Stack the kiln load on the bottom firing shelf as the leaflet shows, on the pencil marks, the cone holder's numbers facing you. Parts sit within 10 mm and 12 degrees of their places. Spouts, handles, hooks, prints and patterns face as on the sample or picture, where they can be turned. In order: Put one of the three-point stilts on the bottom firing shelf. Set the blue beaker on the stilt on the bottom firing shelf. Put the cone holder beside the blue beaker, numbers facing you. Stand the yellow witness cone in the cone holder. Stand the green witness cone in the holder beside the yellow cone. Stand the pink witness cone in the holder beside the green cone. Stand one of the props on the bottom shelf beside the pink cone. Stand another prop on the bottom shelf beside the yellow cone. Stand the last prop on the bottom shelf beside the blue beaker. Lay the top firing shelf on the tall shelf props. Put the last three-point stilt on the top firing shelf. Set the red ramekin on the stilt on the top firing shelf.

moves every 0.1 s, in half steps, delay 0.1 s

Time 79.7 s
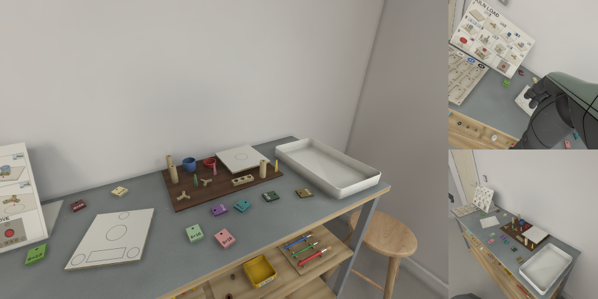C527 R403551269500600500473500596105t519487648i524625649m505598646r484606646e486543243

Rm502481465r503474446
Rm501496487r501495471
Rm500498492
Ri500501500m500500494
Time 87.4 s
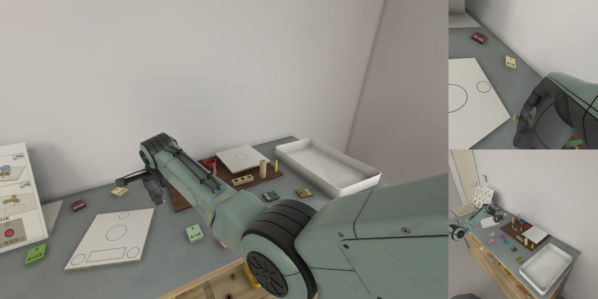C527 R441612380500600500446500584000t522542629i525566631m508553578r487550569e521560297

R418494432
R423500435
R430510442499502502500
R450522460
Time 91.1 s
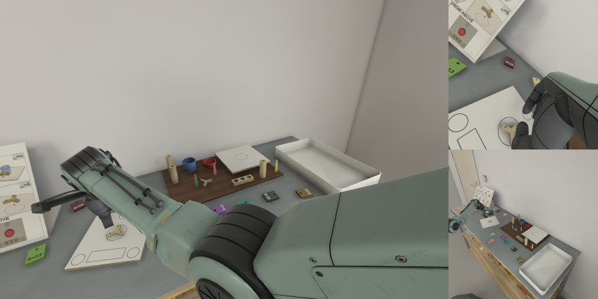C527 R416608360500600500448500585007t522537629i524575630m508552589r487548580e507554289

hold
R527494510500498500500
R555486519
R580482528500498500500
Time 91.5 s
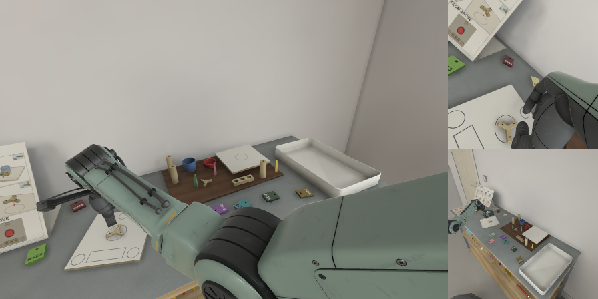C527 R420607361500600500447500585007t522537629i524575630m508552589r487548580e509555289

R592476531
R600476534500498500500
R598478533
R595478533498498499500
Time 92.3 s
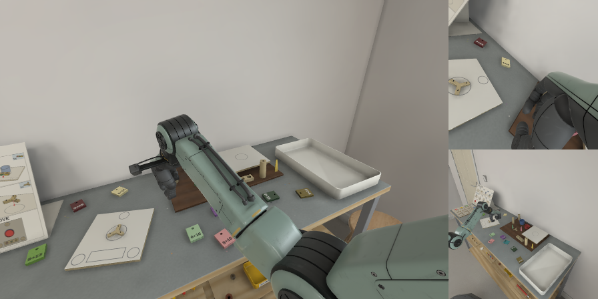C527 R458598375499600500445499583007t522537629i524575630m508552589r487548580e532570291

hold
R500500500
hold
hold
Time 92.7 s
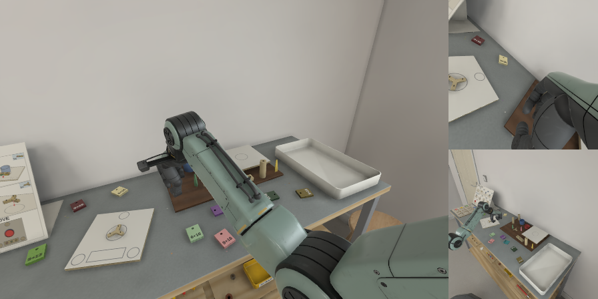C527 R460597375499600500445500583007t522537629i524575630m508552589r487548580e534570292

B500500495
B500500487
B500500477
R503500502 B500500468
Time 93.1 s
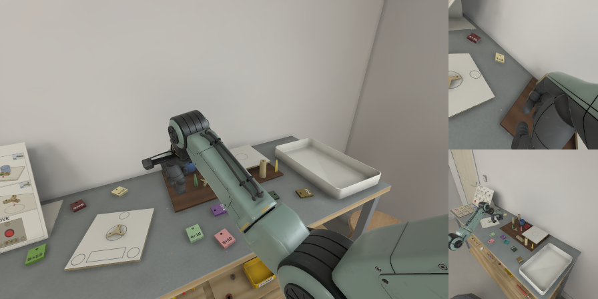C527 R464597378500600500447500585007t522537629i524575630m508552589r487548580e535570293

R503500502500500500500 B500500460
B500500453
R502500501 B500500448
B500500443
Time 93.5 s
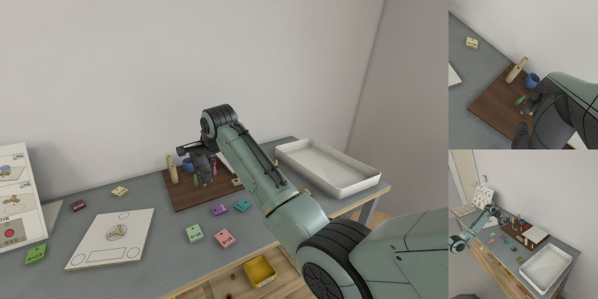C527 R485597392500600500458500591007t522537629i524575630m508552589r487548580e543570297

B500500440
B500500437
B500500437
B500500437
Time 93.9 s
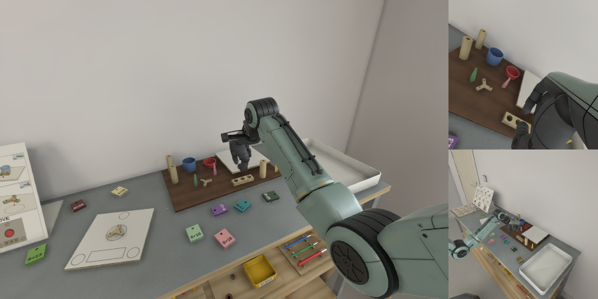C527 R518597407500600500476500597007t522537629i524575630m508552589r487548580e556570302

B500500439
B500500442
B500500447
B500500453
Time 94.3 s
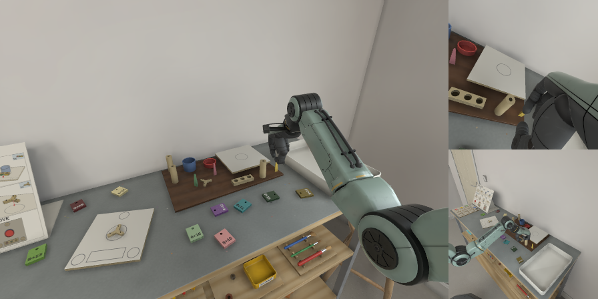C527 R552597414500600500494500600007t522537629i524575630m508552589r487548580e571570305

B500500460
B500500468
R498500499 B500500476
B500500485
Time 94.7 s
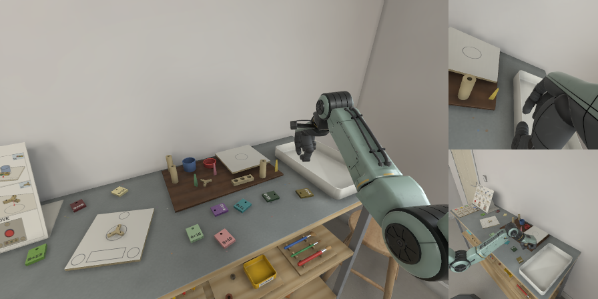C527 R574597416499600500506500600007t522537629i524575630m508552589r487548580e581570305

R496500499
B506500500
B517500501
B530500501
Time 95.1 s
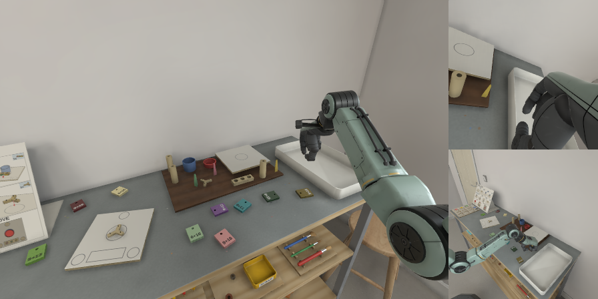C527 R577597417500600500508500600007t522537629i524575630m508552589r487548580e583570306

B540500500
B547500500
B552500500
B554500500
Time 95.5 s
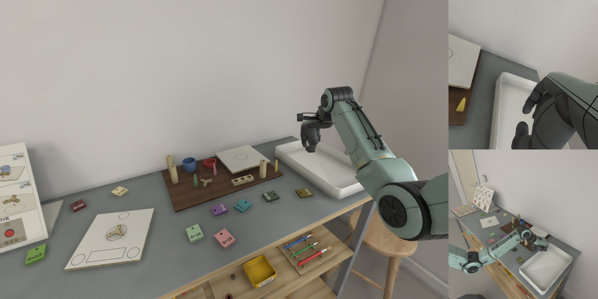C527 R585597435500600500508500600007t522537629i524575630m508552589r487548580e589570321

R500498500 B554500500
B550500501
B544500501
B536500500
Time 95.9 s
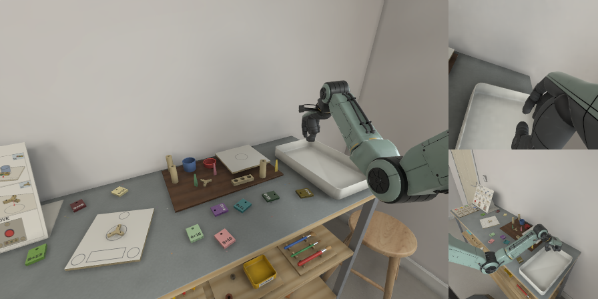C527 R593597457500600500508500600007t522537629i524575630m508552589r487548580e598570343

B525500500
B513500500
B504500502
B500500507
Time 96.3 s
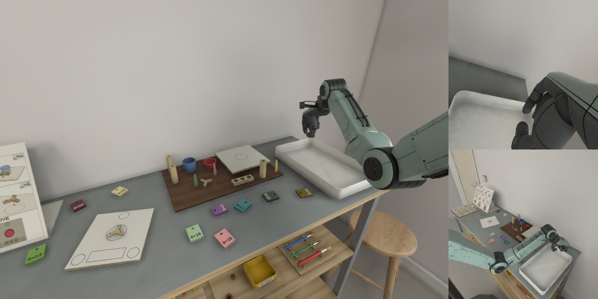C527 R597597465500600500508500600007t522537629i524575630m508552589r487548580e602570354

B499500515
B500500524
R499502502 B500500531
R497500501 B500500538
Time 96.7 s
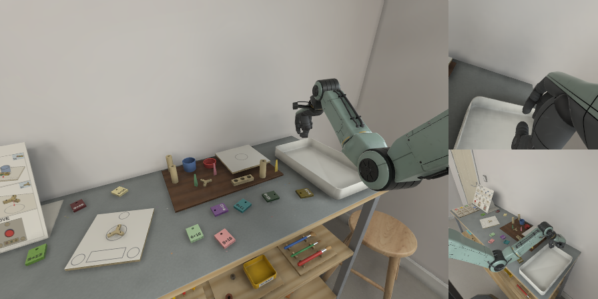C527 R586597464500600500502500600007t522537629i524575630m508552589r487548580e599570354

B500500545
R497498498 B500500550
B500500555
B500500559
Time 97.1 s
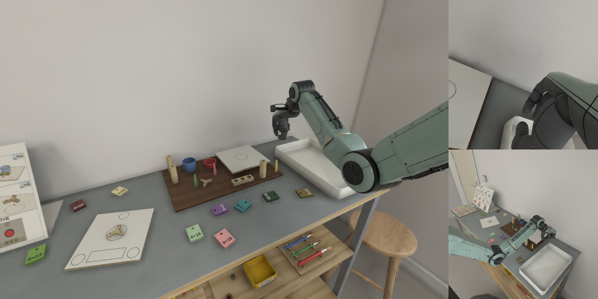C527 R559597461500600500488500599007t522537629i524575630m508552589r487548580e588570354

B500500562
B500500564
B500500565
B500500565
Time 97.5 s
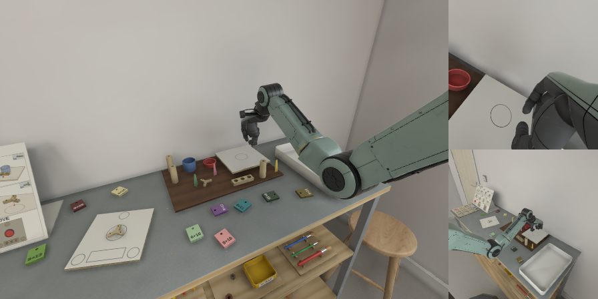C527 R524597450500600500469500595007t522537629i524575630m508552589r487548580e574570351

R500500500 B500500565
B500500563
B500500560
B500500556
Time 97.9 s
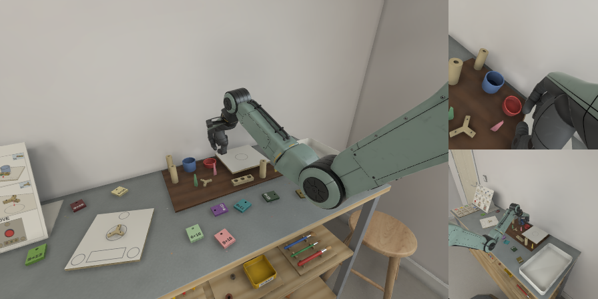C527 R491597432500600500451500587007t522537629i524575630m508552589r487548580e559570344

B500500552
B500500546
R502500501 B500500540
B500500533
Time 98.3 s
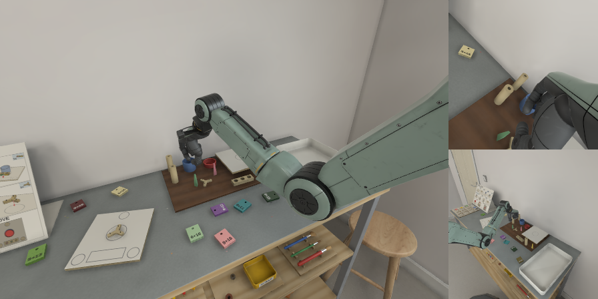C527 R468597414500600500438500578007t522537629i524575630m508552589r487548580e549570337

B500500526
R502500501 B500500518
R503500502 B500500510
hold
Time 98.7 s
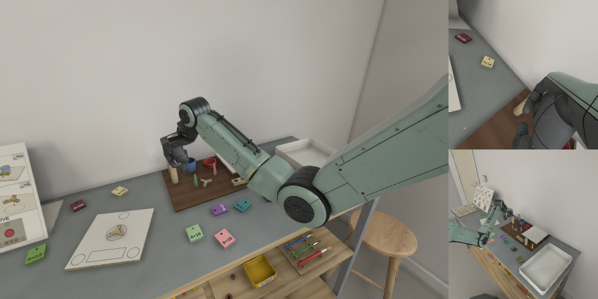C527 R459597404500600500432500574007t522537629i524575630m508552589r487548580e544570333

hold
B500500500
Rt501498503i499503505m500500503
Rt501487514i499516516m499502519
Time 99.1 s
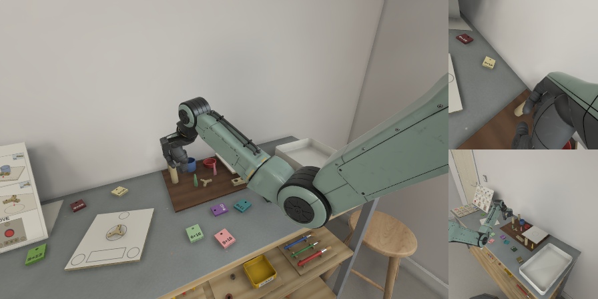C527 R459597404500600500432500573007t522537629i524575631m508552589r487548580e544570333

Rt499469520i501534519m497523545
Rt499462516i504540512m499559554
Rt498467505i506527503m501562538
Rt498480498i506511499m503542512
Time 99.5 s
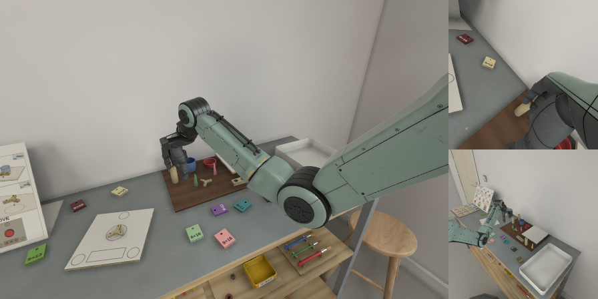C527 R459597404500600500432500573083t521501650i525617651m506591646r487548580e544570333

Rt498490497i504505498m502522500
hold
Rm500507500
Rt500499500
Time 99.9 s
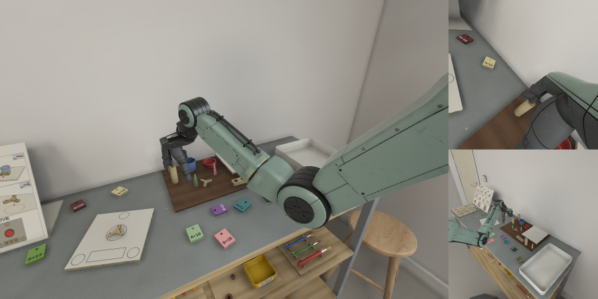C527 R459597404500600500432500573115t519487647i530620651m508624650r487548580e544570333

hold
R501498510500506500500t500509501i501501499m500496500
R504494531500520500500t500513501i501497499m500492500
R506492549500530500500t500514501i501495499m500490500
R507490559500534500500t500511500i500494498m500489500
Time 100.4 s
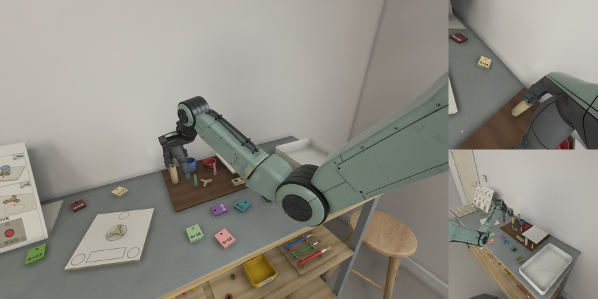C527 R459597407500600500437500578105t519495648i531618651m508622650r487548580e543569334

R507490562500536500500t500511500i500493499m500489500
R508490560501536498500t500506500i500491500m500489500
R507488559503536499500t500505500i500494500m500495500
R507488559502536501500i500495500m500495500
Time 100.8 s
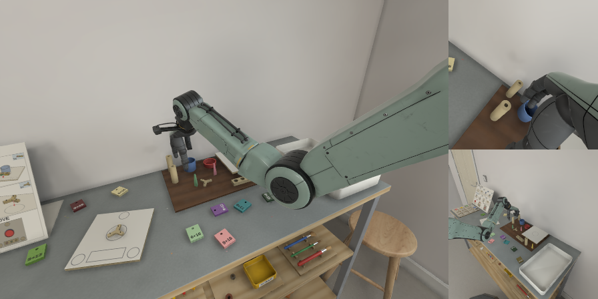C527 R461595420500600499461501592080t520508649i531608650m508607650r487548580e538563340

R507492559500536500500t500501500i499500500m500499500
R507494562501536498500t500509500i500496500m500495500r500500499
R507498559503536499500t500501500i500499500m500499500r500500501
R506508554503534499500t500504500i500497500m500497500r500501500
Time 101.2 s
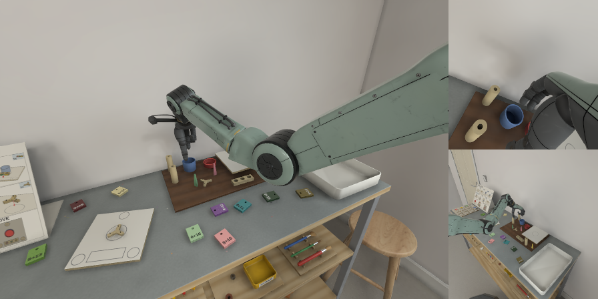C527 R462593434500600499488501599073t520512649i530604650m508603650r487548579e532553348

R504518545502530501500t500496500i500499500m500499500r500500501
R503532528500524500500t500497500
R501542513501516498500
R499528502
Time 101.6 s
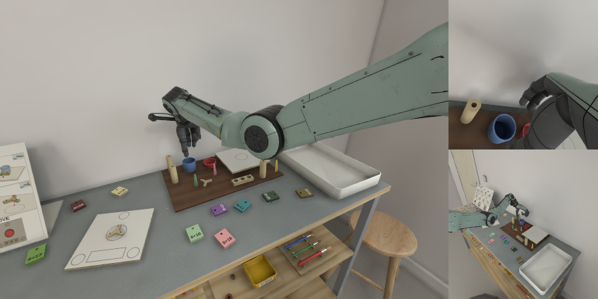C527 R463597444500600499511501599070t519512649i530602650m508601650r487548580e526542354

R499508497502502501500
hold
R500498500
hold
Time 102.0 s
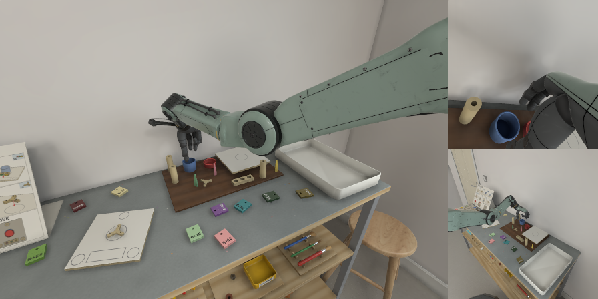C527 R463601444500600500515500599071t519511649i530602650m508601650r487548580e525541354

hold
hold
Re500512500
Re500518500
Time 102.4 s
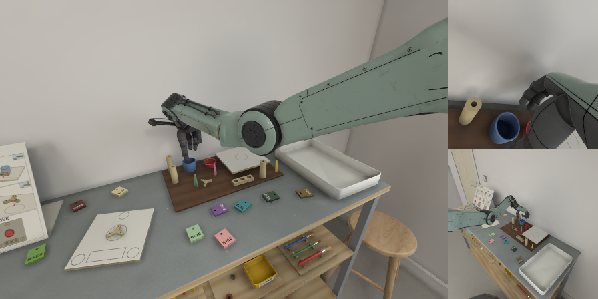C527 R463601444500600500515500599071t519511649i530602650m508601650r487548580e525541354

Re500520500
Re500518500
R500498500e499522502
Re499524502
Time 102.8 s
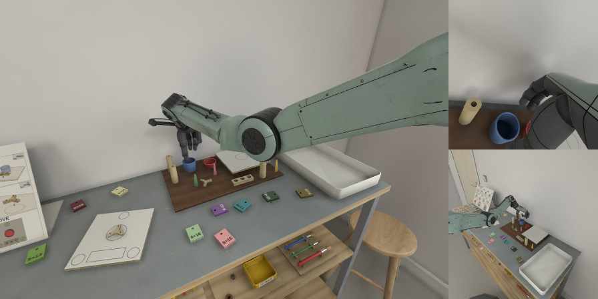C527 R463601444500600500515500599071t519511649i530602650m508601650r487548580e525545354

Re499526502
Re499528502
Re498530503
Re498530503
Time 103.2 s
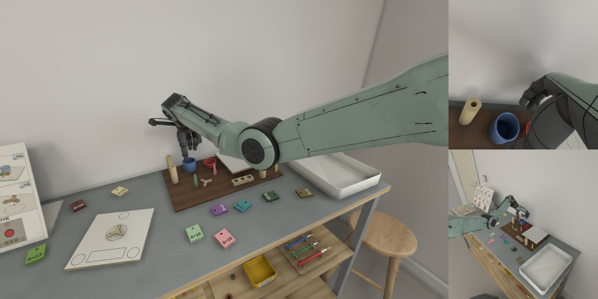C527 R463600444500600500515500599071t519511649i530602650m508601650r487548580e525551354

Re495530504
Re495530504
Re495530504
Re495528504
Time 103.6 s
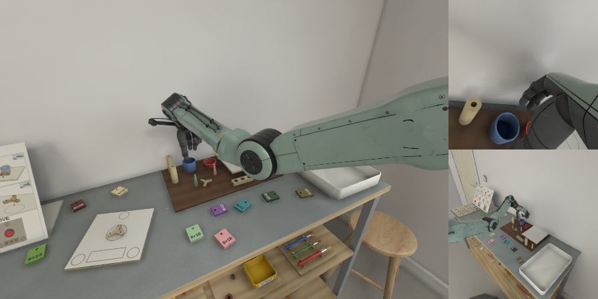C527 R463600444500600500515500599071t519511649i530602650m508601650r487548580e525558355

Re494526506
Re494526506
Re494526506
Re494526506
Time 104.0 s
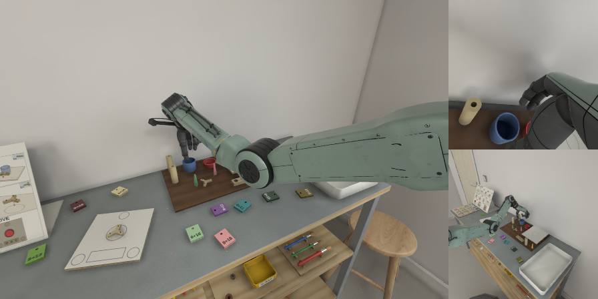C527 R463600444500600500514500599071t519511649i530602650m508601650r487548580e523564356

Re494524506
Re494522506
Re494522506
Re494522506
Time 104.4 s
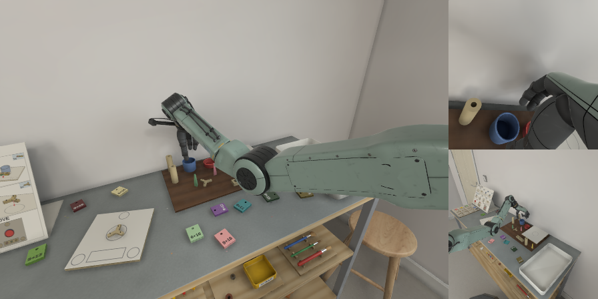C527 R463600444500600500514500599071t519511649i530602650m508601650r487548580e522570357

Re494522506
Re494522506
Re494522506
Re493520507
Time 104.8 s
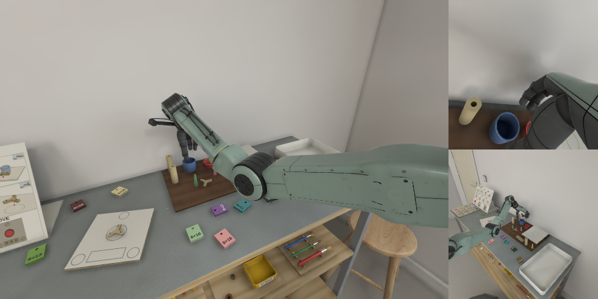C527 R463600444500600500515500599071t519511649i530602650m508601650r487548580e521575358

Re494518506
Re495514504
R500500500e498510503
Re498510503
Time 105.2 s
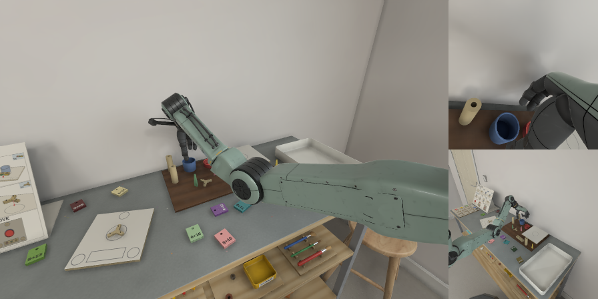C527 R463600444500600500515500599071t519511649i530602650m508601650r487548580e520579360

R500502500
Re499506502
hold
hold
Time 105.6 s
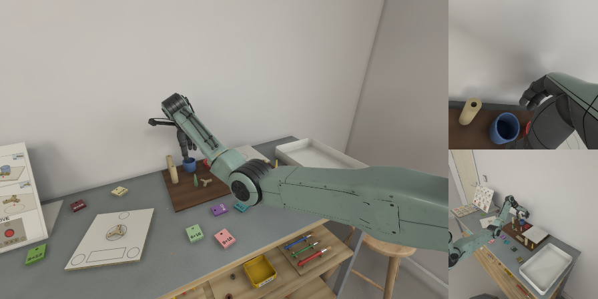C527 R463600444500600500515500599071t519511649i530602650m508601650r487548580e519581360

Re500504500
hold
hold
hold
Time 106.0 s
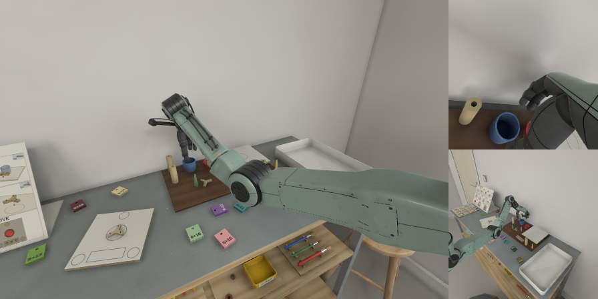C527 R463601444500600500515500599071t519511649i530602650m508601650r487548580e519581360

hold
R496492499500512500500
R490486501500526500500
R490498501500526500500
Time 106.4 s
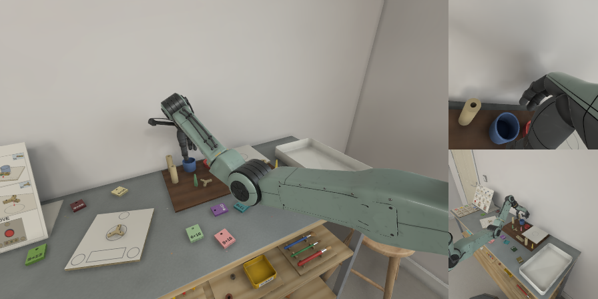C527 R463600444500600500518500598071t519511649i530602650m508601650r487548580e518580360

R494514501501522498500
R497512501
hold
R501500498500500500500
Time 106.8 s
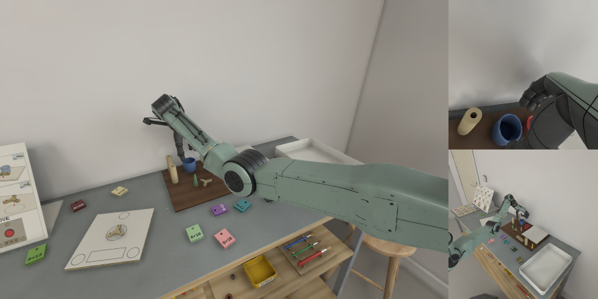C527 R461601444501600500534500594071t519511649i530602650m508601650r487548580e515573360

hold
R500504500
R499520502499500502500
R497536501
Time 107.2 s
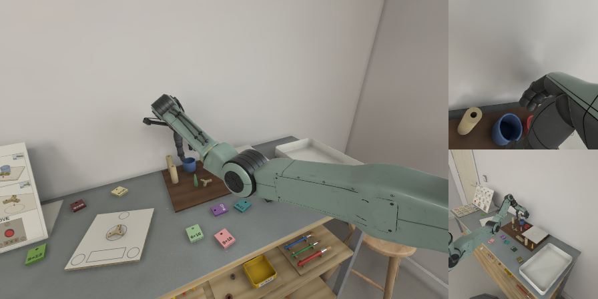C527 R461601444501600500534500594071t519511649i530602650m508601650r487548580e515573360

R498544499
R500544500
R500536500
R500524500
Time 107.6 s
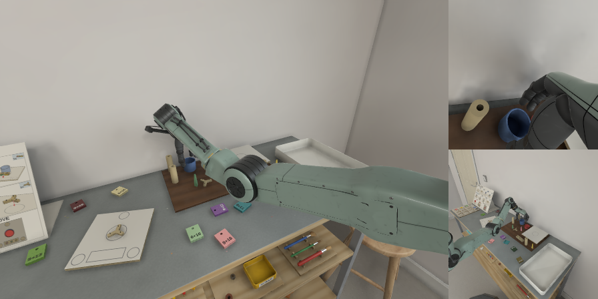C527 R461610444500600500534500594071t519511649i530602650m508601650r487548580e516577359

R500512500
R500504500
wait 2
Rt500504500i500497500m500497500
Rt500505500i500495500m500495500
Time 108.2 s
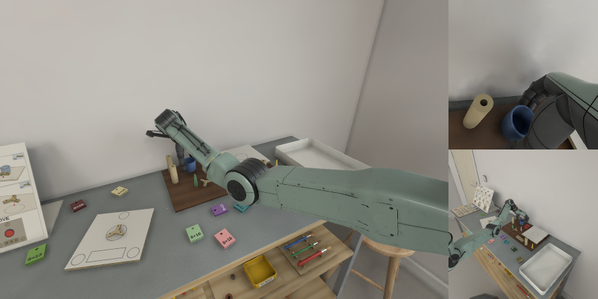C527 R461613444500600500534500594071t519511649i530601650m508601650r487548580e516579359

Rt500505500i500495500m500495500
Rt500504500i500495500m500495500
Rt500504500i500495500m500495500
Rt500504500i500495500m500495500
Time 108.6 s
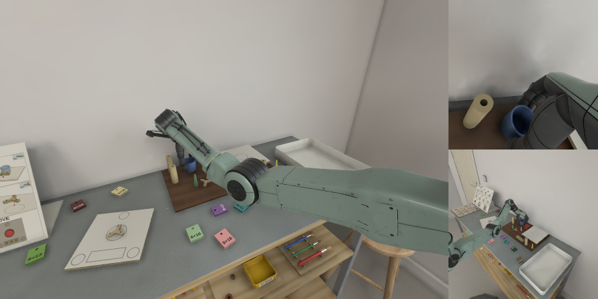C527 R461613444500600500534500594059t520517649i530595650m508595650r487548580e516579359

Rt500504500i500495500m500495500
Rt500504500i500495500m500495500
Rt500499500i500499500m500499500
Rt500505499i500498499m500498499r500500499
Rt501512498i500496499m500496498r500500496
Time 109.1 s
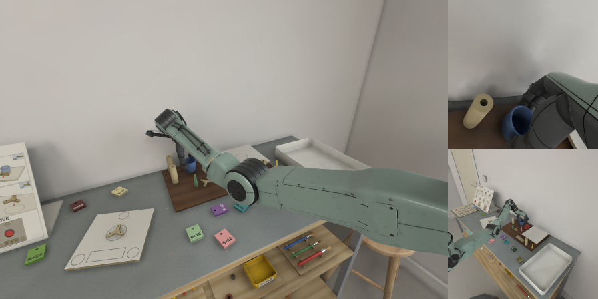C527 R461613444500600500534500594052t519519649i531590650m508590650r487548580e516579359

Rt501517498i500494499m500494498
Rt501515498i499493499r500500496
Rt501515498i499492499m500492498r500500497
Rr500500497
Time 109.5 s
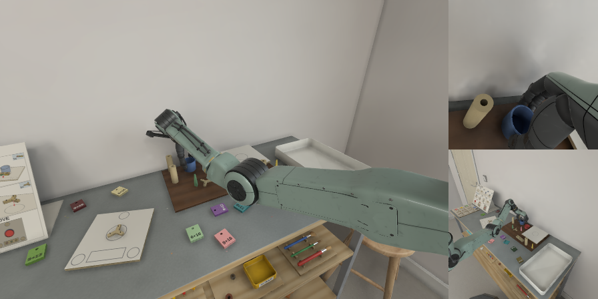C527 R461613444500600500534500594049t520522648i531590650m508589649r487548576e516579359

Rr500500497
Rr500501497
R500484500
R500458500r500501497
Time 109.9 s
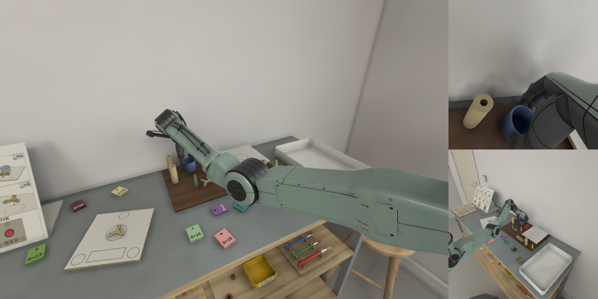C527 R461613444500600500534500594048t520522649i531590650m508589649r487549572e516579359

R501440498500496500500
R501436498500488500500r500501497
R499438497500478500500
R499440494500468500500
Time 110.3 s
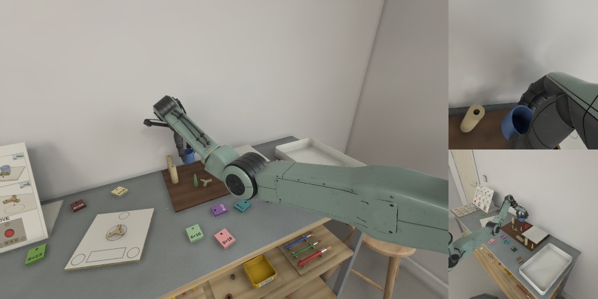C527 R461600444500600500527500596048t520522649i531590650m508589649r487550568e516575360

R495446490500464500500r500501499
R492448483500464500500
R487454472500464500500
R482462465500462500500
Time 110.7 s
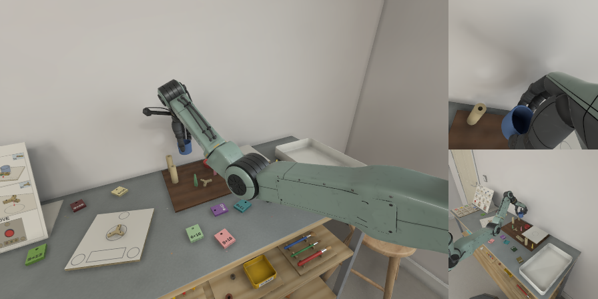C527 R459588441500600500500500600048t520522649i531590650m508589649r487551567e517576361

R477470459500462500500
R476478456500464500500
R477488451497464501500
R475492450497462501500
